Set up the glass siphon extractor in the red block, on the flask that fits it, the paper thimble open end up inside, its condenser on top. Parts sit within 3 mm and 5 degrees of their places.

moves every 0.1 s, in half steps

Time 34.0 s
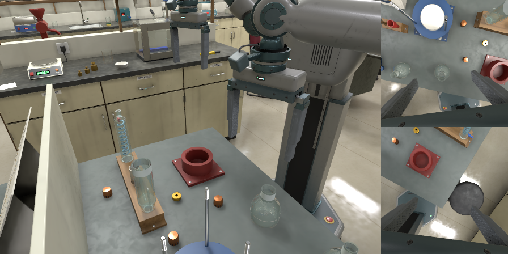C530 R498564475500600500427500569128e495462553 L536579365500600500427500569128e618523344

R502498502 L502498502
B501500496
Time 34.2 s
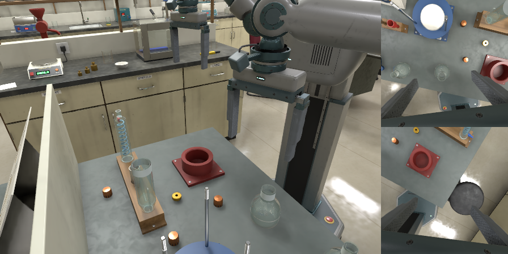C530 R498564475500600500427500569128e495462553 L536579365500600500427500569128e618523344

B502502485
L502498500 B505504471
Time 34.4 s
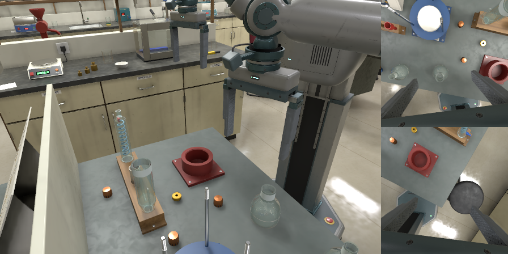C530 R497564478500600500429500571128e496462555 L532579367500600500429500571128e615523344

B507505457
B509506445
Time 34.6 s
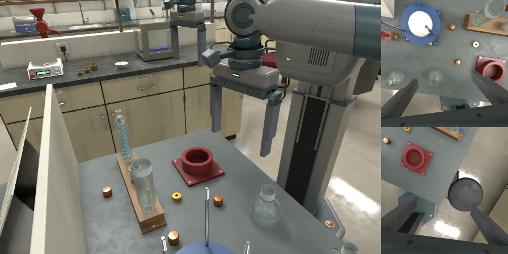C530 R496563485500600500435500576128e499462561 L523579372500600500435500576128e605523343

B511507435
B512508429
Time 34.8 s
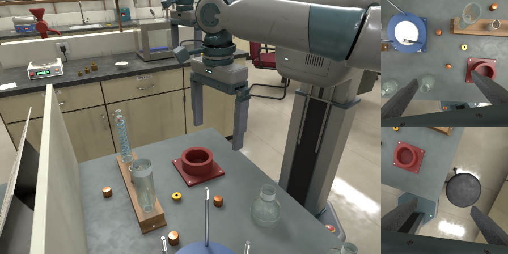C530 R495564495500600500442500582128e505462570 L510579380500600500442500582128e591523343

L502498502 B512508426
R504498499 B512508426
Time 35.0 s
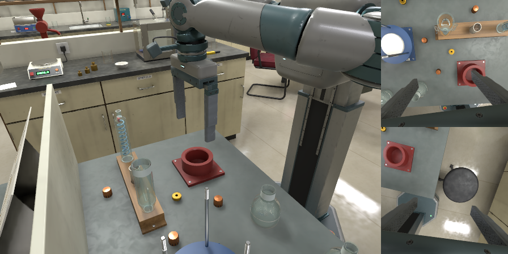C530 R495564507500600500452500588128e514462580 L497579390500600500452500588128e574523345

B512507429
B511507436
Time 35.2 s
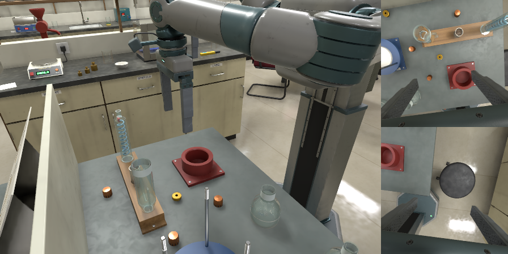C530 R496564517500600500461500592128e522462589 L487579402500600500461500592128e557523349

B509506445
B507505457
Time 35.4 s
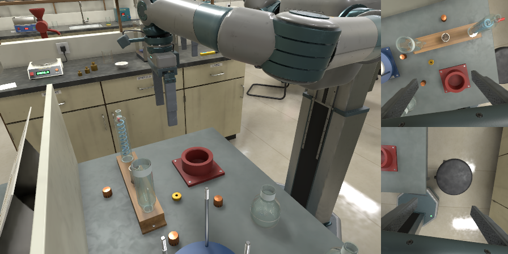C530 R497564525500600500468500595128e530462595 L479579410500600500468500595128e544523353

B505503471
B502502486
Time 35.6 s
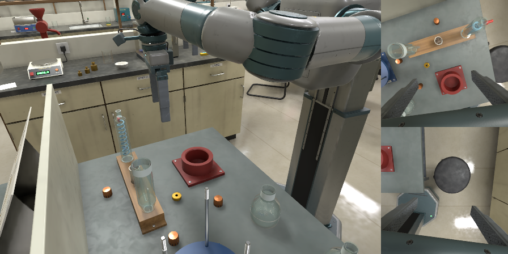C530 R498564529500600500472500596128e535462598 L476579415500600500472500596128e537523356

hold
hold
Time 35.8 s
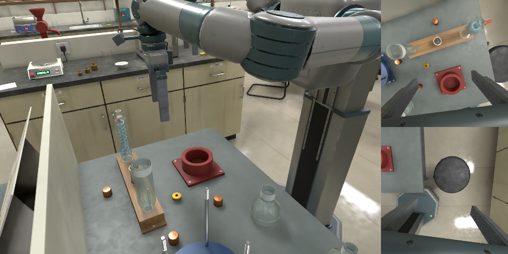C530 R499564529500600500472500596128e535462598 L476579415500600500472500596128e536523356

hold
hold
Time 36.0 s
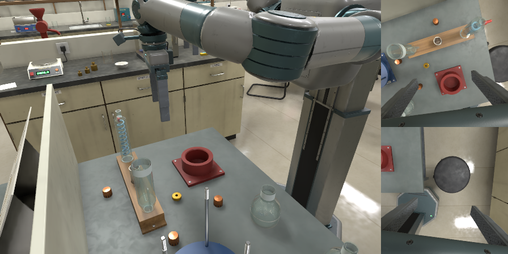C530 R499564529500600500472500596128e535462598 L476579415500600500472500596128e536523356

hold
L511502494500498500460
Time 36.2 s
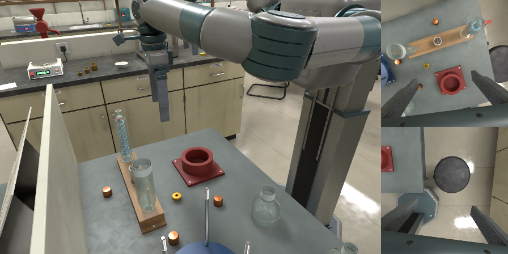C530 R499564529500600500472500596128e535462598 L476579415500600500472500596128e537523356

L524508486500498500460
L548518472500494500460
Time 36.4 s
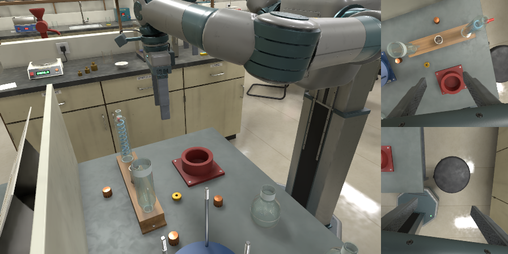C530 R499564529500600500472500596128e535462598 L478580414500600500471500596088e537523355

L566528460500492500480
L587536449500488500500
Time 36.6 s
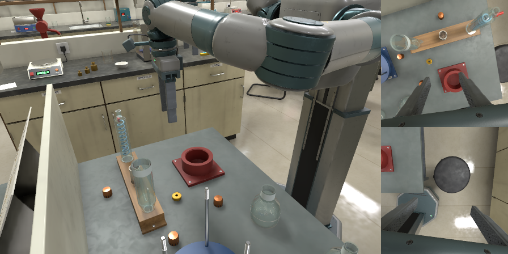C530 R499564529500600500472500596128e535462598 L484583410500600500468500595068e541525350

L599542441500486500500
L605546438502482500500
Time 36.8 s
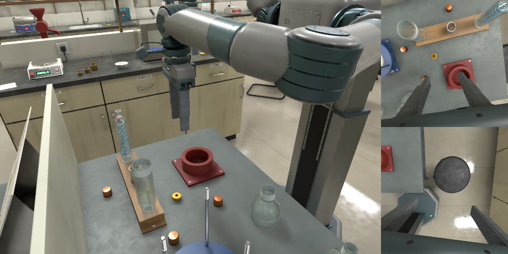C530 R499564529500600500472500596128e535462598 L493587404499600499464500593068e548527343

L607546437502482500500
L607546437500480498500
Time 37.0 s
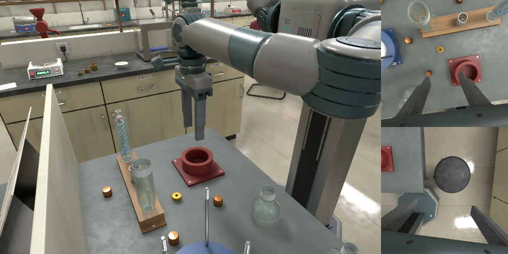C530 R499564529500600500472500596128e535462598 L502591399499600500458500591068e556530336

L607544437500480498500
L607546437500480498500
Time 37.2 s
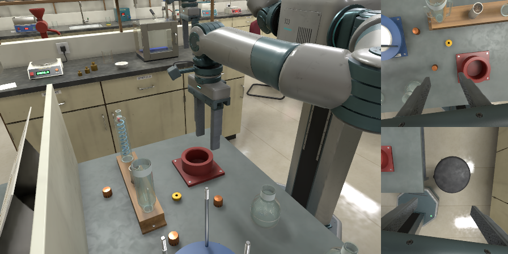C530 R499564529500600500472500596128e535462598 L511595393499600500453500588068e564532330

L605546438500480498500e608522443
L607548437500480498500e613518448
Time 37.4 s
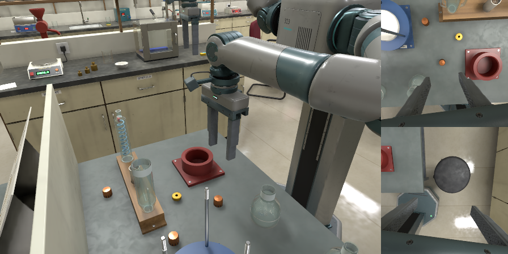C530 R499563529500600500472500596128e535462598 L521599387500600500447500585068e574535325

L605548438500480500500e620518453
L603550440500482500500e619518462
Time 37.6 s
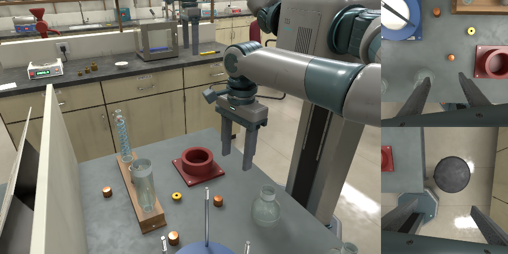C530 R499564529500600500472500596128e535462598 L530604381499600500442500582068e585536320

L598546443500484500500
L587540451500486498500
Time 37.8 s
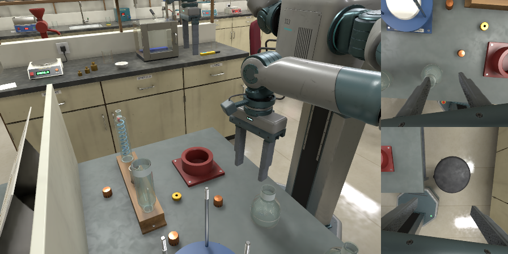C530 R499563528500600500472500596128e535462598 L538608376499600500438500579068e596537317

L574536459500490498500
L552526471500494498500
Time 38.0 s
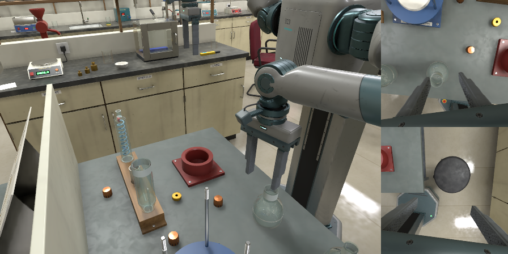C530 R499563528500600500472500596128e535462598 L544612373500600500436500577068e605538315

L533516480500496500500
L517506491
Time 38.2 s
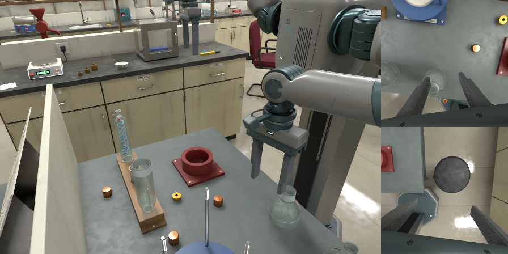C530 R499563528500600500472500596128e535462598 L547613371499600500435500576068e609539314

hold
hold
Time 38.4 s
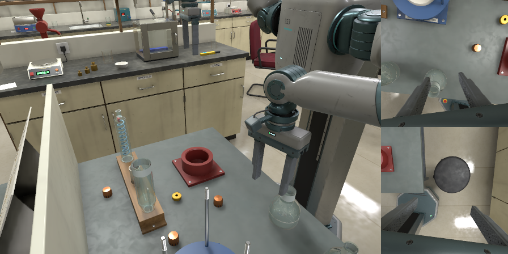C530 R499564528500600500472500596128e535462598 L547613371499600500435500576068e611539314

hold
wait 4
L511496502
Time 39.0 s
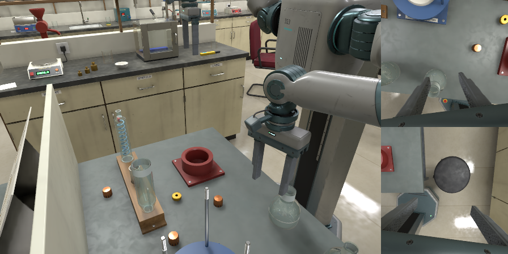C530 R499564528500600500472500596128e535462598 L547613371500600500435500576068e611539314

L522496500
L542496497500500498500
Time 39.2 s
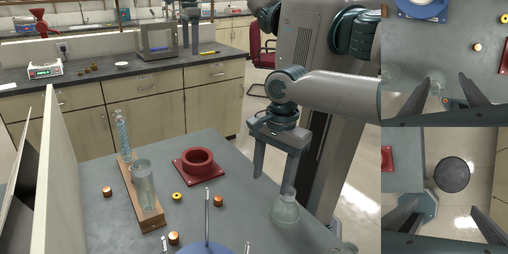C530 R499564528500600500472500596128e535462598 L549613371500600500435500576068e612539314

L558502494
L562514496
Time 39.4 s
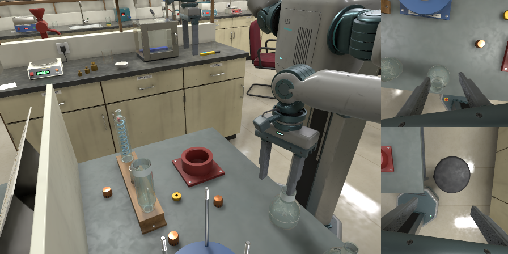C530 R499564528500600500472500596128e535462598 L553613370500600500435500576068e616538314

L554528497502500500500
L534542498
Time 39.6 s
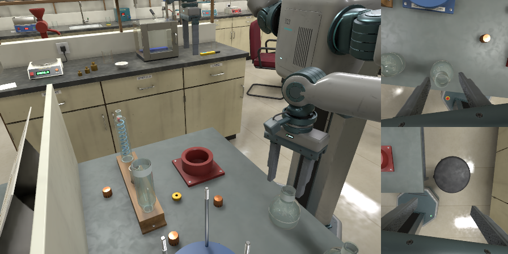C530 R499563528500600500472500596128e535462598 L558615370500600500435500576068e621538314

L516548499
L504542501
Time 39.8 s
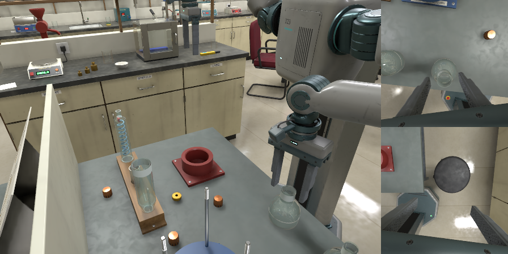C530 R499563528500600500472500596128e535462598 L560619369500600501435500576068e623540314

L500528502
L500514502
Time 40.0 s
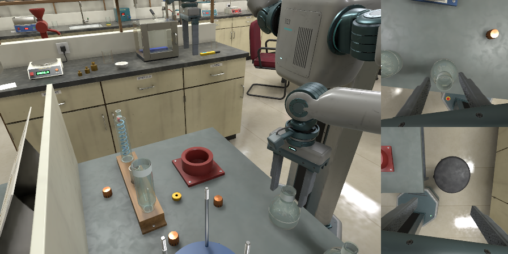C530 R499564528500600500472500596128e535462598 L560623369501600501435500576068e623541314

hold
hold
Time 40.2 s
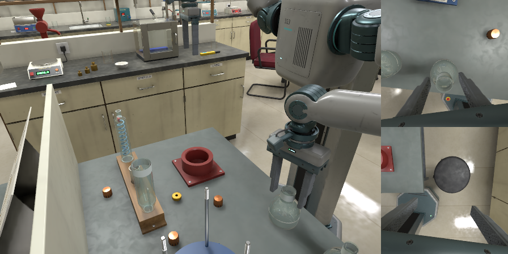C530 R499564528500600500472500596128e535462598 L560623369501600501435500576068e622541314

L502498502500500500460
L502498500500500500460
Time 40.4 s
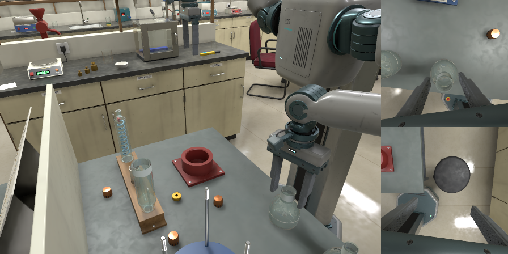C530 R499563528500600500472500596128e535462598 L560623369500600501435500576067e622541314

L502498500500500500460
L502498500500500500486
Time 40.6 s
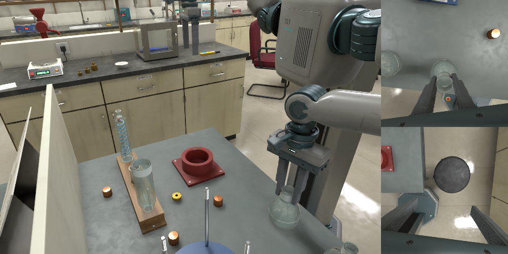C530 R499564528500600500472500596128e535462598 L560623369501600501435500576035e623541314

L500496502
L502486502
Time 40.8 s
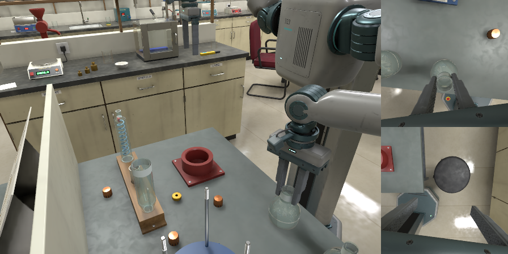C530 R499564528500600500472500596128e535462598 L560623369501600501435500576035e623541314

L500472502
L499450504
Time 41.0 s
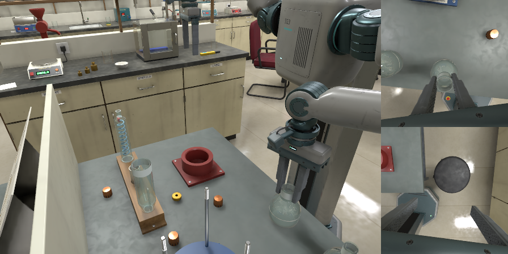C530 R499564528500600500472500596128e535462598 L560621369501600501435500576035e623540314

L492432512498498500500
L471428531498494500500e443484499
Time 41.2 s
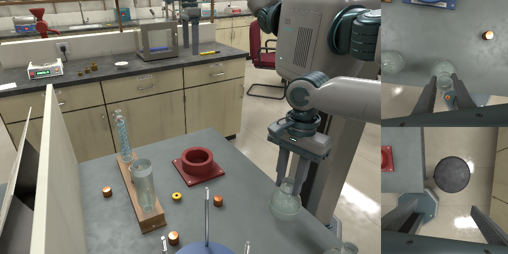C530 R499563528500600500472500596128e535462598 L559615370500600500434500576035e622539314

L448434553500490500500e399486505
L426448575500488500500e360490512
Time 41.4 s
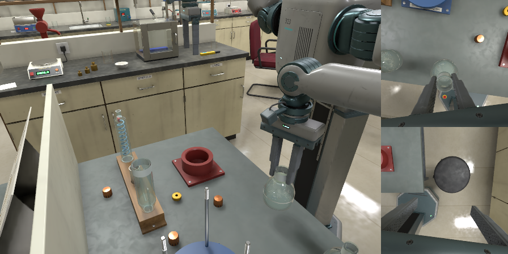C530 R499563528500600500472500596128e535462598 L554609375501600500432500573035e615538314

L411458588500486500500
L407466595500484500500
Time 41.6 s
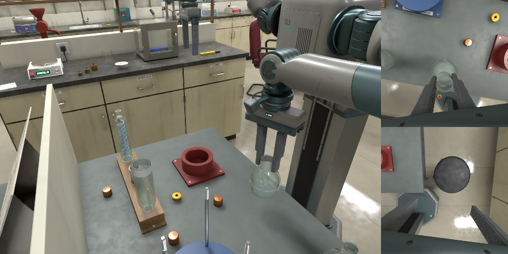C530 R499564528500600500472500596128e535462598 L546606383501600500429501570035e601537316

L405472597500482500500
L405478599500480502500
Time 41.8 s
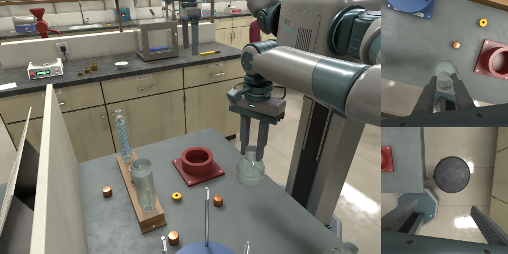C530 R499564528500600500472500596128e535462598 L537604392501600500425501566035e586537320

L403482600500480502500
L403486600500480502500e362496572
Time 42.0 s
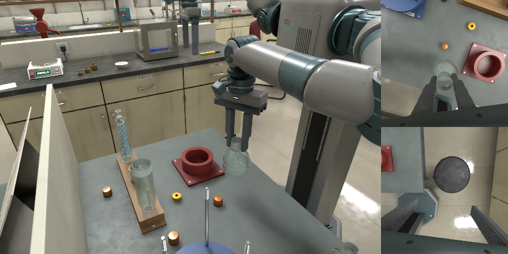C530 R499564529500600500472500596128e535462598 L529602401501600500421501561035e573537325

L403490600502482502500e372498581
L403496598500482502500e382500583
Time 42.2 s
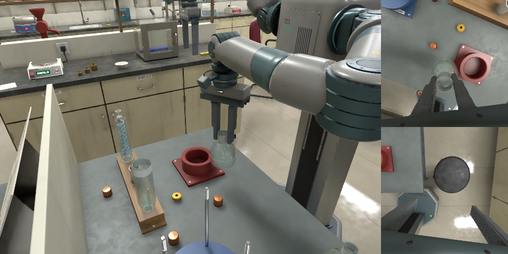C530 R499564529500600500472500596128e535462598 L520601410501600500417501556035e561537332

L407504595500484502500e393504585
L417512583500486502500
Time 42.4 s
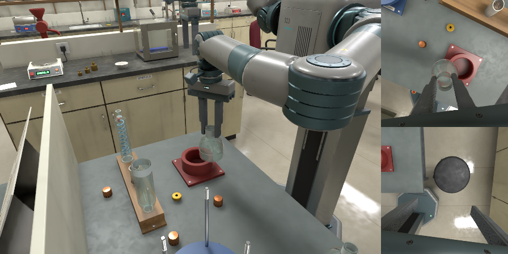C530 R499564529500600500472500596128e535461598 L511602418502600500415501552035e551537340

L431514571500490502500
L451514549502492502500
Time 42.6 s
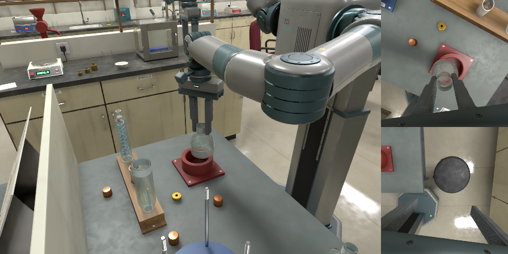C530 R499564529500600500472500596128e535462598 L505604424502600500413501549035e544538347

L470514529
L488508512
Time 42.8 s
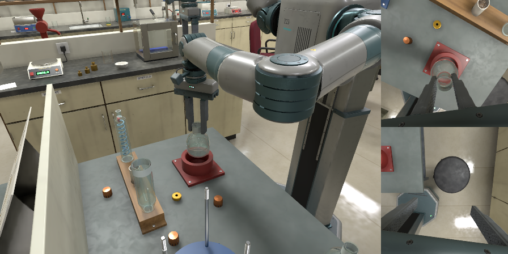C530 R499564529500600500472500596128e535462598 L503605427501600501412501548035e541539350

L496502503500500502500
hold
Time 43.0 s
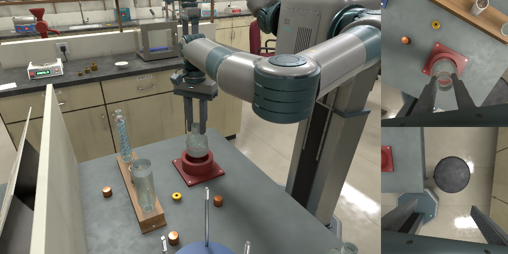C530 R499564529500600500472500596128e535462598 L502605427501600501412500548035e540539351

hold
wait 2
L504498497
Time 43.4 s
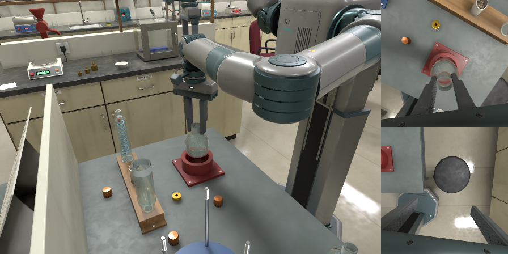C530 R499564529500600500472500596128e535462598 L502605427501600500412500548035e540539351

hold
hold
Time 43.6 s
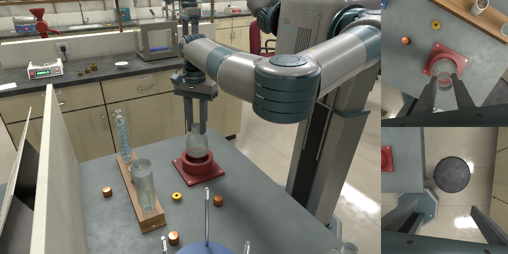C530 R499564529500600500472500596128e535462598 L502605427501600500412500548035e540539351

L504498499
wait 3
L500506500
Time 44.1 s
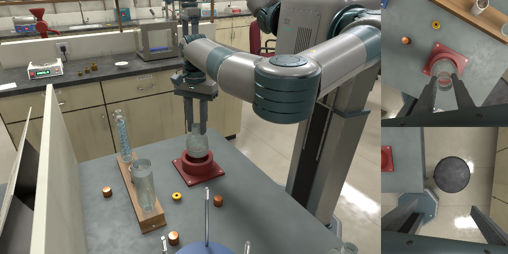C530 R499564529500600500472500596128e535462598 L503605427501600500412500548035e540539351

L500516502500500502500
L500528502
